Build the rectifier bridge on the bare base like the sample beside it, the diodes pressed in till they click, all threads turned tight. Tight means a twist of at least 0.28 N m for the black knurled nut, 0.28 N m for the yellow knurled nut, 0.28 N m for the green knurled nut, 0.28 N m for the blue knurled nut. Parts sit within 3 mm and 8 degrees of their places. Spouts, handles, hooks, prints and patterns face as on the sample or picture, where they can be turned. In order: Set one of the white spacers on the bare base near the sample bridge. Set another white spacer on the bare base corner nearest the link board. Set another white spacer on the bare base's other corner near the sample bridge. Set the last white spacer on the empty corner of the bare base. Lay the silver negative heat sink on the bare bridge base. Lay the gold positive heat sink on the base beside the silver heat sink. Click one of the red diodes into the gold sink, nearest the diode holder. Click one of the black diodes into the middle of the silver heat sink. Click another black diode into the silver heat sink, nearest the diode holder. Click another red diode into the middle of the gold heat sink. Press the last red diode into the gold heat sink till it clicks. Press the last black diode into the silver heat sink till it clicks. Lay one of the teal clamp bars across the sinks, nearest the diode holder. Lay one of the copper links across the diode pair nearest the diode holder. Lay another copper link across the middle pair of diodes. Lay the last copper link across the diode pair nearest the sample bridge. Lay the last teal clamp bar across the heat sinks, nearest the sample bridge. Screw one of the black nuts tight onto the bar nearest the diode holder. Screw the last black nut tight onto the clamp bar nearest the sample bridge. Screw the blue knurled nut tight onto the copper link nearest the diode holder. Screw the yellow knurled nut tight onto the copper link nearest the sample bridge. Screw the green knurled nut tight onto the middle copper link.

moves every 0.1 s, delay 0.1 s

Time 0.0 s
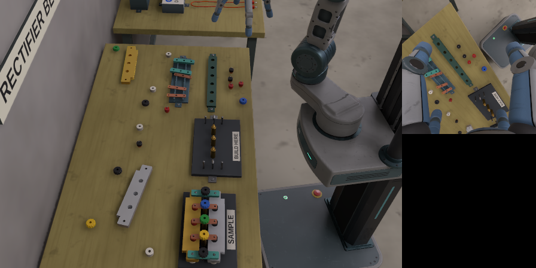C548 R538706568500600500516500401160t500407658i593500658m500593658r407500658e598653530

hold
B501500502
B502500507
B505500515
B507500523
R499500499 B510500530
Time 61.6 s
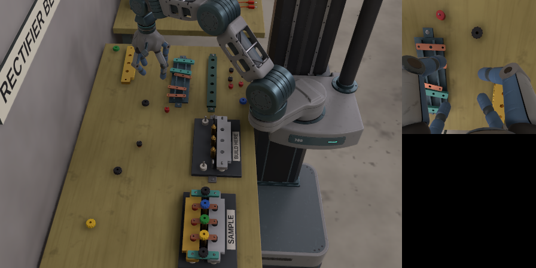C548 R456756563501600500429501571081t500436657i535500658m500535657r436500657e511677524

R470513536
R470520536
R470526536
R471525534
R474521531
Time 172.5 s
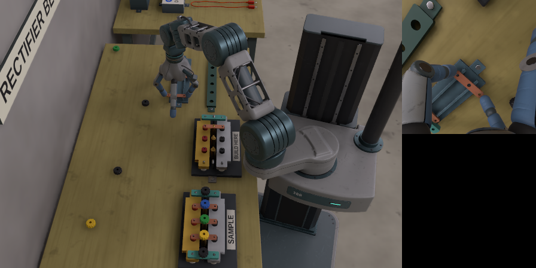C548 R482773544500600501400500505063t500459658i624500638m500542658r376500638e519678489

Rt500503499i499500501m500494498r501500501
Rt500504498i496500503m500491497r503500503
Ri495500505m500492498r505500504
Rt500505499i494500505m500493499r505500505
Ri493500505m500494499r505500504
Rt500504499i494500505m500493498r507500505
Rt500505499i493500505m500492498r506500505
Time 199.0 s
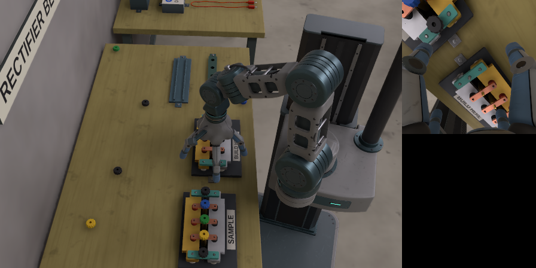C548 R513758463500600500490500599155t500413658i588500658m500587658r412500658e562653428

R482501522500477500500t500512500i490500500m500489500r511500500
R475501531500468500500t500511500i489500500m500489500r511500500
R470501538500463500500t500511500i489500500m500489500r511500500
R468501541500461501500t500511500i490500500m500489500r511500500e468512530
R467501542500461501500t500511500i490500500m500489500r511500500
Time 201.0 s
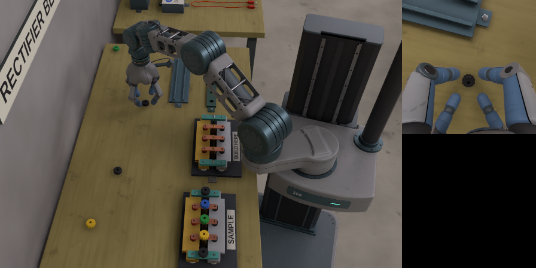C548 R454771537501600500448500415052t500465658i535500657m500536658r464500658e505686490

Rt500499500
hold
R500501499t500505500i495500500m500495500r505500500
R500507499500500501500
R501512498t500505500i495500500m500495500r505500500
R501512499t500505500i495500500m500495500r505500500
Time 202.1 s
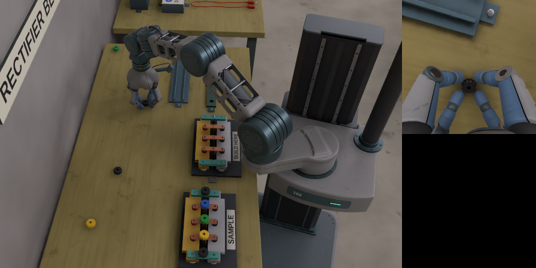C548 R454776536500600500447500415030t500476658i525500657m500525657r475500658e504687490

Rt500505500i495500500m500495500r505500500
Rt500505500i495500500m500495500r505500500
Rt500501499i499500499m500498499r502500499
Rt500505497i494500496m500493496r507500496
Rt500508495i488500493m500487493r513500493
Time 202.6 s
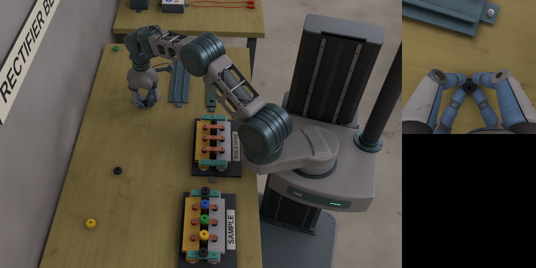C548 R454776536500600500447500415023t500480658i521500658m500522658r479500658e504687490

R500499500t500511495i485500493m500484492r516500492
R500495500r515500493
R501490500
R506484497t500509496
R513478494500498500500e511488488
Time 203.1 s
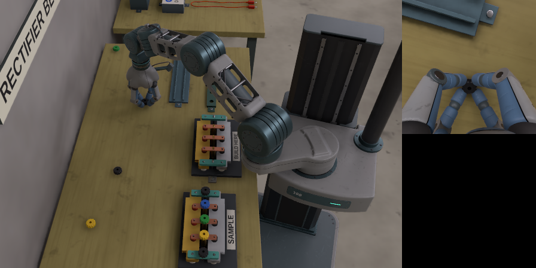C548 R455773536499600500447500415021t500481657i520500657m500521657r480500657e506685489

R524473489500497500500
R534471486500496500500
R541474483500495500500
R544480482499495499500
R544488481499495499500
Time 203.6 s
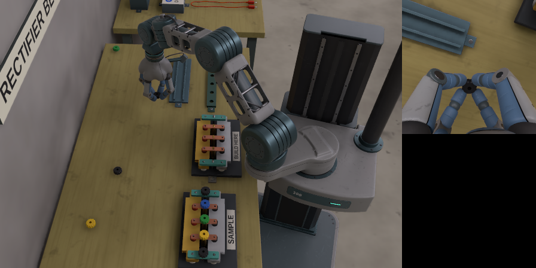C548 R471760529498600500454500411021t500481657i520500657m500521657r480500657e520672477

R545494481500495499500
R545498481500494499500
R545499481500494499500
R545501481499495499500
R544502481499495499500
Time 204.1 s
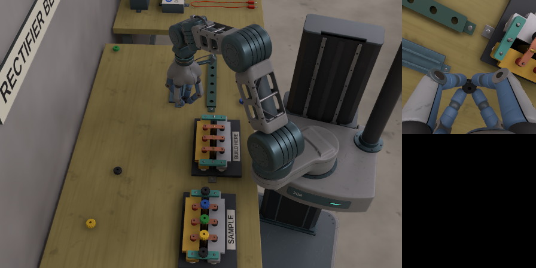C548 R495757519499600500463500407021t500481657i520500657m500521657r480500657e535662464

R541503482500495499500
R537505484500496499500
R528507488500497499500
R518507493500498499500
R508504497
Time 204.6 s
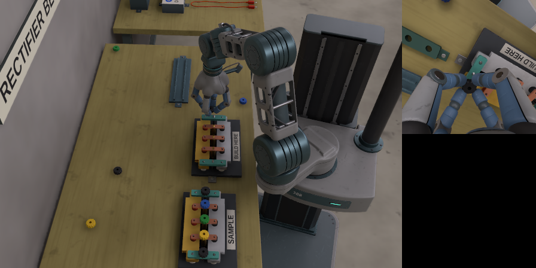C548 R514760511499600500470500405021t500481657i520500657m500521657r480500657e544658456

hold
R500500500
hold
hold
R500502501
R501505502
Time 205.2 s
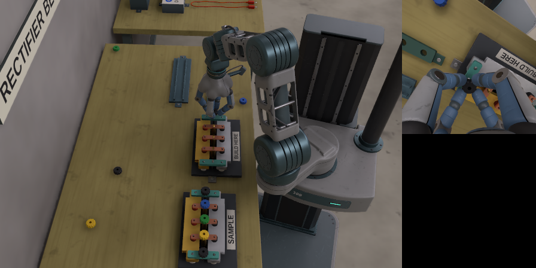C548 R515761511500600500470500405021t500481657i520500657m500521657r480500657e544658456

R501505502
R500504501
R500503500
R500504500
R500504500
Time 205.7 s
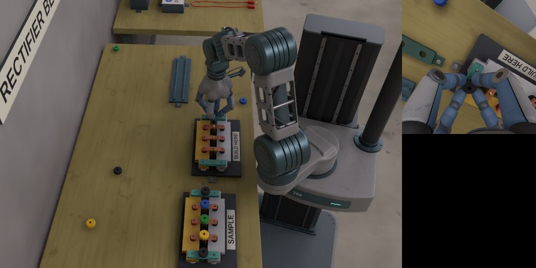C548 R515763511500600500470500405021t500481657i520500657m500521657r480500657e543659457

R500504500
hold
hold
R500502501500511500500
R500502501500525500500
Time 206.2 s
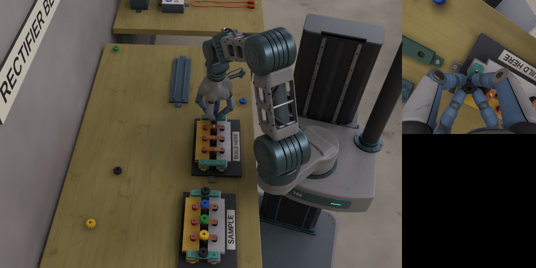C548 R515764511500600500464500407021t500481657i520500657m500521657r480500657e543659458

R500501501500540500500
R500501501500553500500
R500502501500559500500
R500501501500560500500
R500501501500560500500
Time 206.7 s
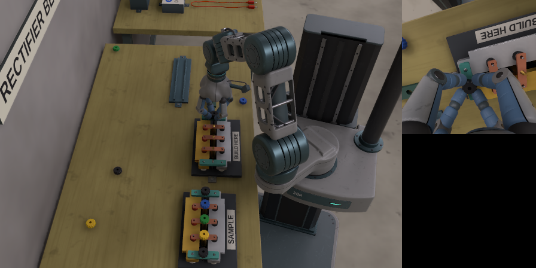C548 R516764511500600500404500473021t500481657i520500657m500521657r480500657e543658458

R500501501500560501500
R500501501500560501500
R500501501500560500500
R500501502499560500500
R500501502499560500500
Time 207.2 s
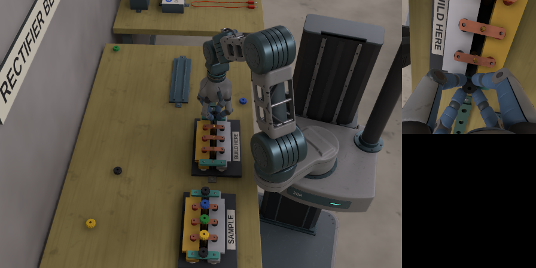C548 R515764511500600500433500574021t500481657i520500657m500521657r480500657e543658458

R500501502500560500500
R500501502500560500500
R500501502500560500500
R500501502500560500500
R501501502501560500500
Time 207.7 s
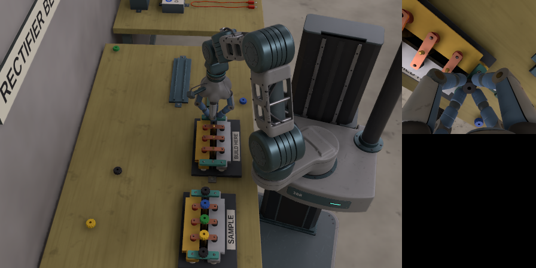C548 R515764511500600500536500593021t500481657i520500657m500520657r480500657e542657458

R501501502501560500500
R501501502500560500500
R501501502500560500500
R501501502500560500500
R501501502500560500500
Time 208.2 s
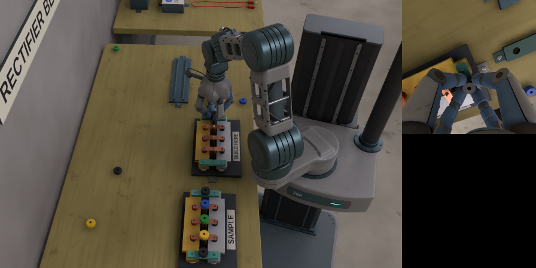C548 R515764511500600500599500510021t500481657i520500657m500520657r480500657e542657459

R501501502500560500500
R501501501500558500500
R501501501500547500500
R501501501500533500500
R501501501500518500500
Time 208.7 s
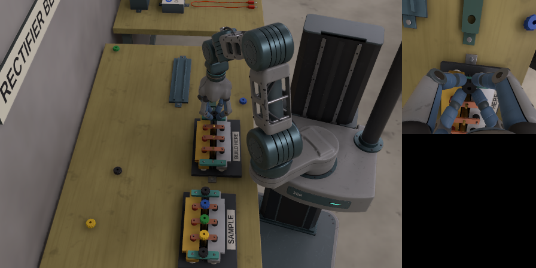C548 R515764511500600499570500428021t500481657i520500657m500521657r480500657e542657459

hold
hold
R501500501t500507497i490500495m501489495r511500495
R501499501t500502499i496500498m500496498r504500498
R501497501501493500500t500499500i501500500m500501500r499500500
R501495501501483500500t500497500i503500500m500503500r497500500
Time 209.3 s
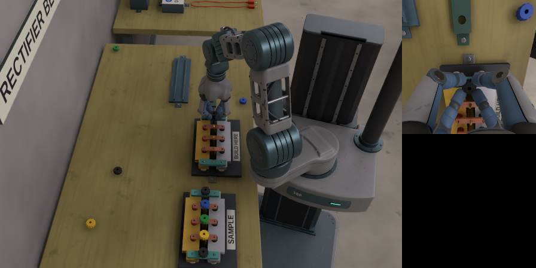C548 R515764511500600500568500427023t500480657i521500657m500522657r479500658e542657459

R501495501500468500500t500495500i505500500m500504500r496500500
R500497500500455500500i504500500
R500499500500447500500i502500500m500501500
R500499499500444500500i501500500m500501500
R500500500500442500500t500499500i501500500r499500500
